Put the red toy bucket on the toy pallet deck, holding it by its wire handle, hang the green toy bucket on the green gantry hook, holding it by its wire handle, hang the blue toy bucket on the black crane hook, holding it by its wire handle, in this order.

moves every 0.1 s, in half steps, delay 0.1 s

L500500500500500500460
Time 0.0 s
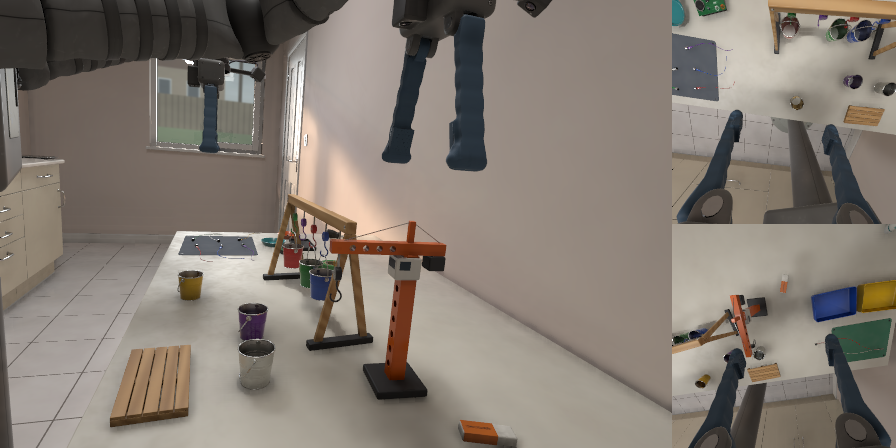C510 R525501348500600500527500404124e467456405 L437505454500600500527500404124e377437512

R505500494 L502502501501498498460
R511500485500504500500 L506506501500494496460
R524500465500508500500 L513514501501488492500
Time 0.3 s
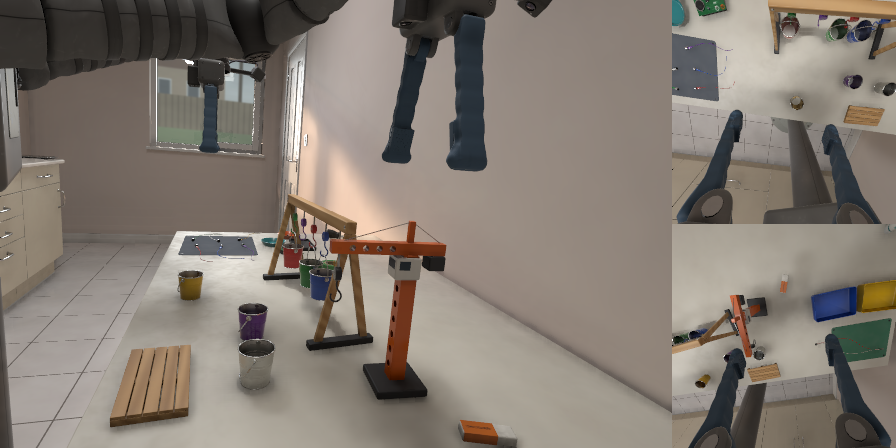C510 R525501348500600500527500404124e467456405 L437505454500600500528500404124e377437512

R540500444500512500500 L521524503501482487500
R557500422500516500500 L530534502501476483460
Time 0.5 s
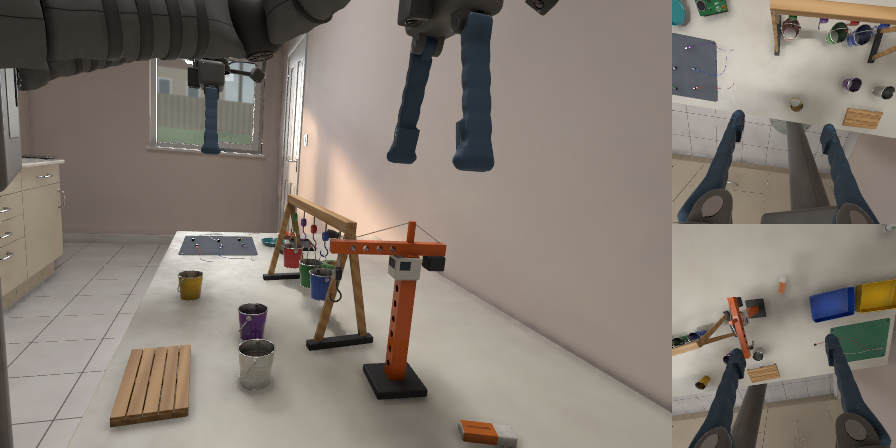C510 R527501346500600500525500403124e469456403 L438506454502600500530500405108e377438512

R568502406500518500500 L538540504502470477460
R571502400501520498500 L541544505502466475460
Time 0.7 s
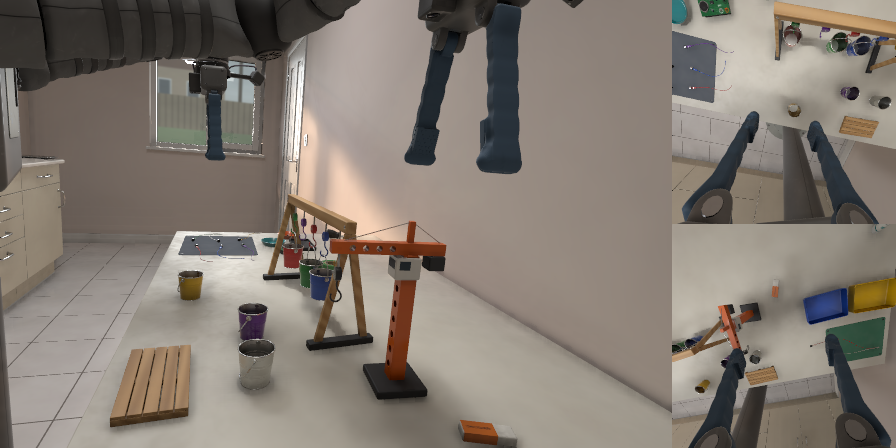C510 R531501340500600500521500402124e474456397 L440508454507600501536499407068e377440513

R567500403501520498500 L544546504503464473464
R555500421499516497500 L544548504501464472500
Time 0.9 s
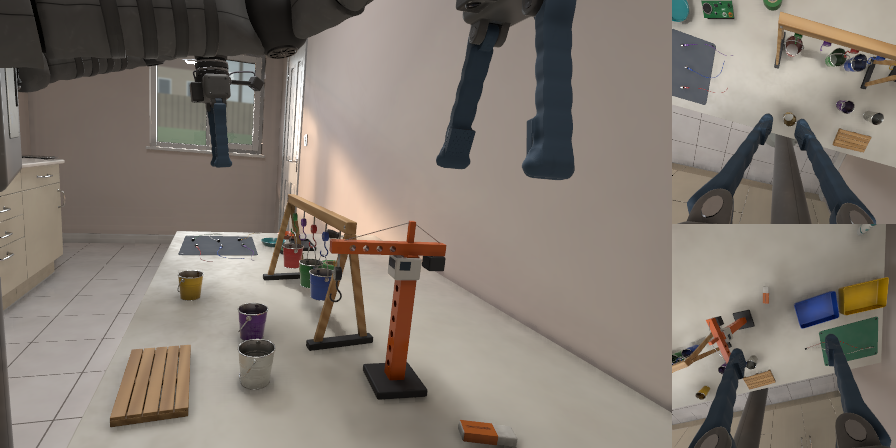C510 R537501331499600500516500401124e480457388 L444512455513599503545496411028e378443514

R539500443499512497500 L544548504501464472500
R524500467 L541546505501464472500
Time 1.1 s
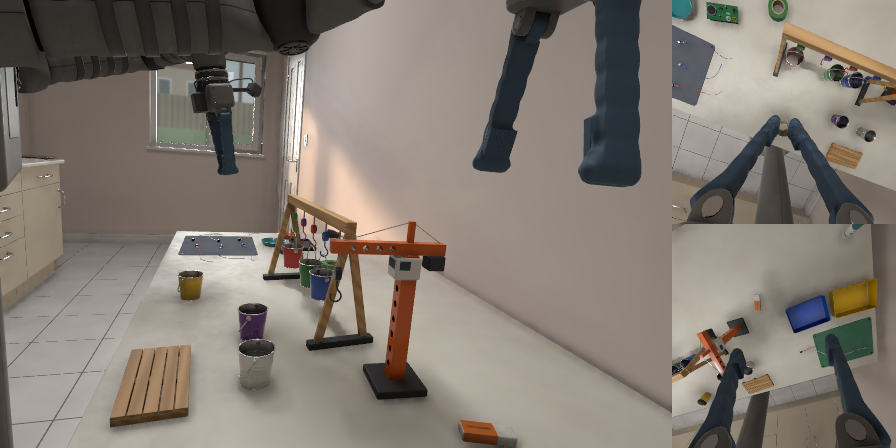C510 R542501324499600500510500401124e484458380 L448516455521598506554493416014e379445514

L541546505501462472500
L541546505501462472500
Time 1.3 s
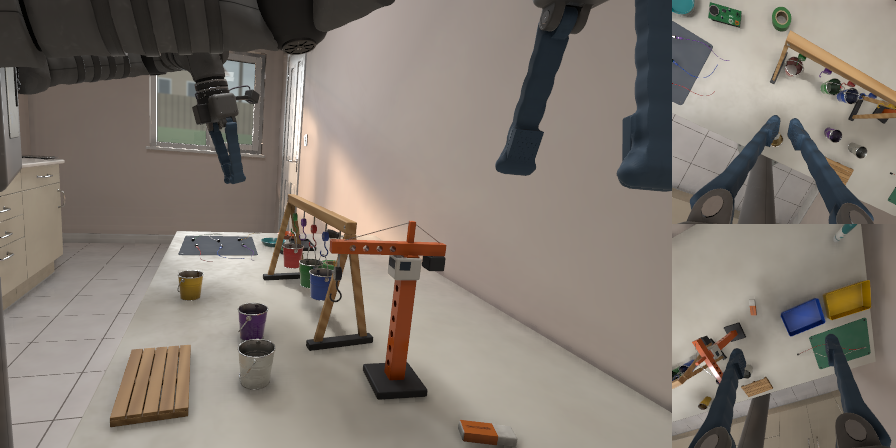C510 R545501320499600500508500400124e486458375 L451520456528596509562489423014e380448514

L542546508503464473500
L543546506503464473500
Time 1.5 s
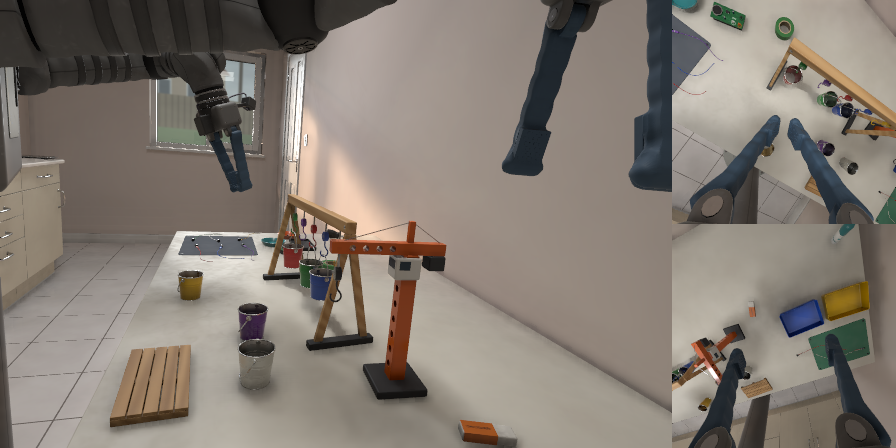C510 R545501320500600500507500400124e487458375 L455524456534593513570484430014e382451513

L541546505503464473500
L541546505501464472500
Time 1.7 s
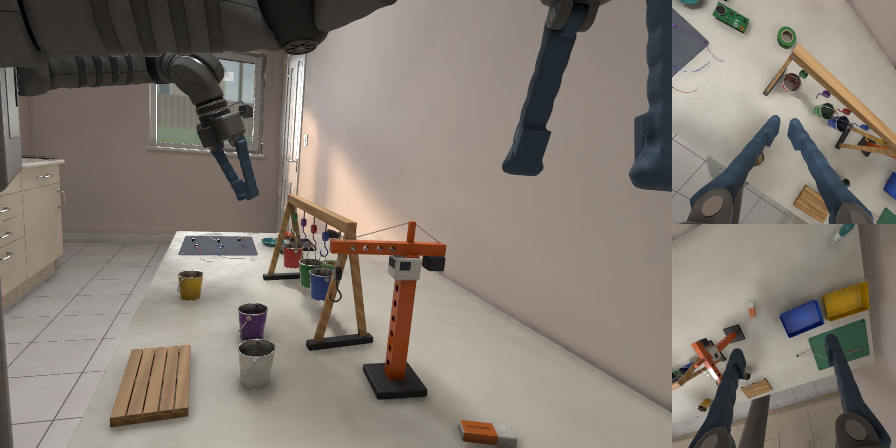C510 R545501320500600500507500400124e486458375 L459528457539590518575479438014e385453512

L541546507501464472500
L541546505501464472500
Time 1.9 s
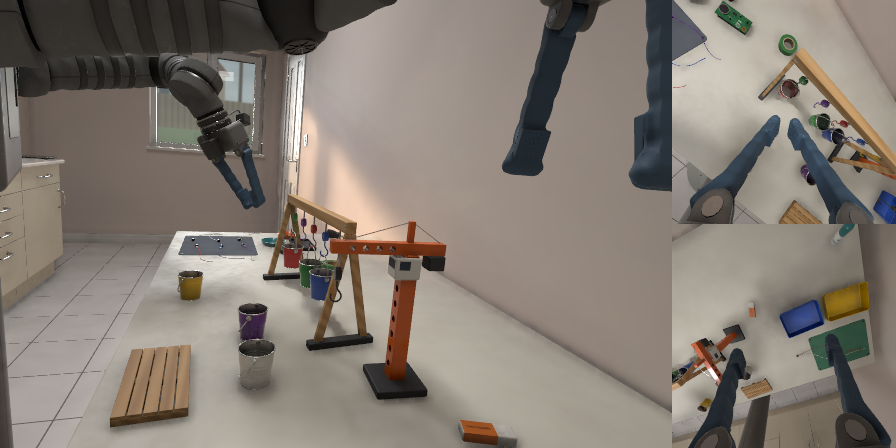C510 R545501320500600500507500400124e486459375 L462532457544587523580474446014e388456510

L543546506503464473500e549520458
L549548509503466473500e551506450
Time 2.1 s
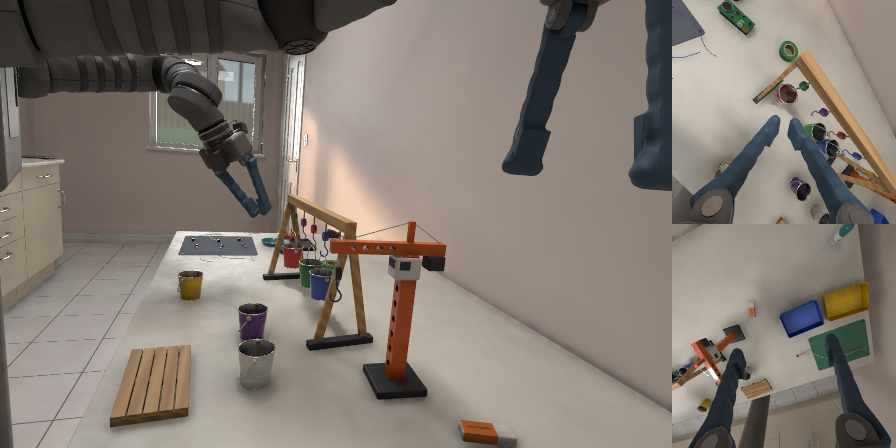C510 R545501320500600500507500400124e486459375 L466536458548583528583467455014e392459508

L554548515503470477500e550494446
L552542517503478484500e541492453
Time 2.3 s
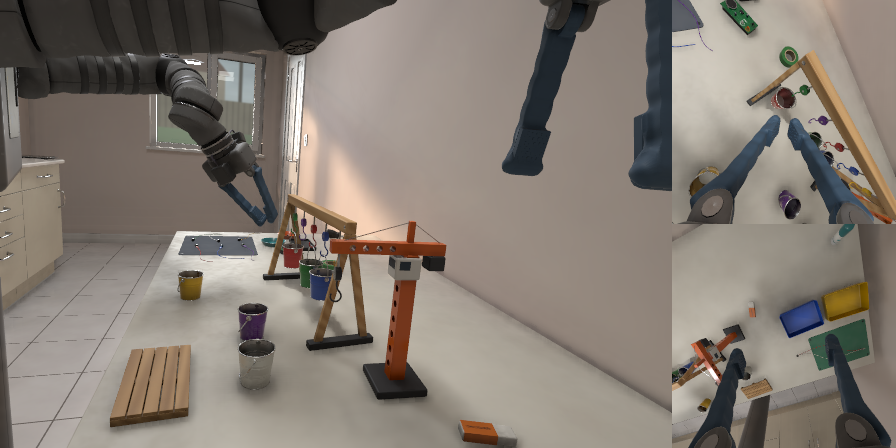C510 R545501320500600500507500400124e486459375 L470540459551579534585461463014e396460504

L542530514e526494466
L526518510e514496482
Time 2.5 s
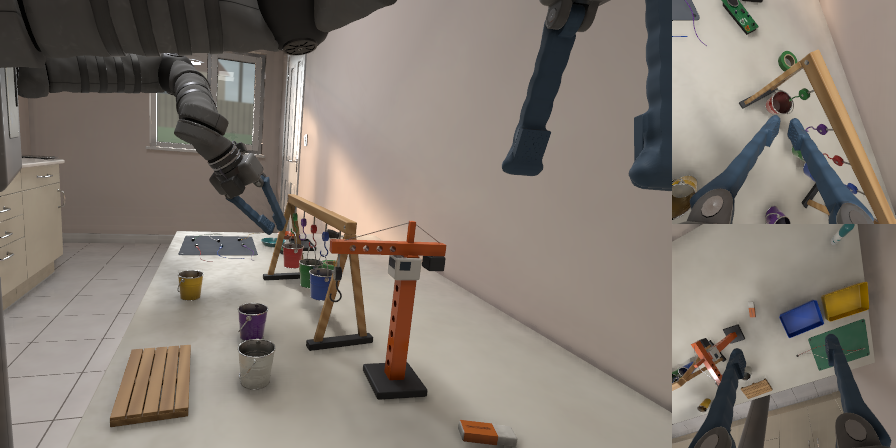C510 R545501320500600500507500400124e486459375 L474544460552576539585457469014e400460499

L513510506e505498494
L505504502
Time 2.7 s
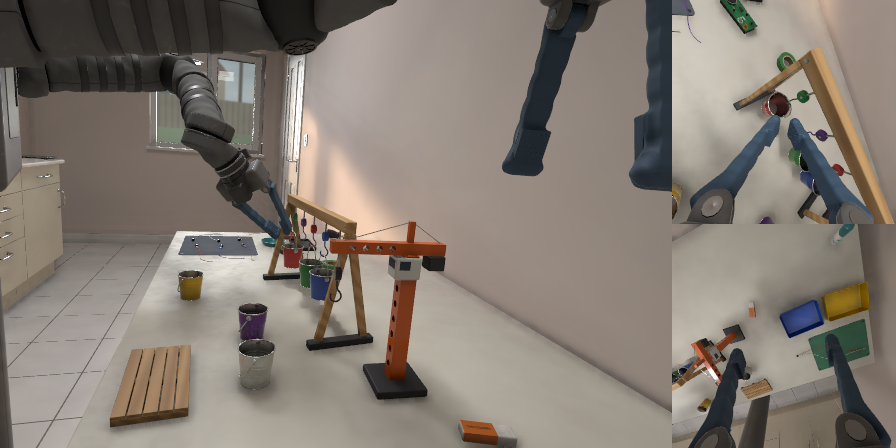C510 R545501320500600500507500400124e486459375 L477546461553575540585456471014e402459497

hold
hold
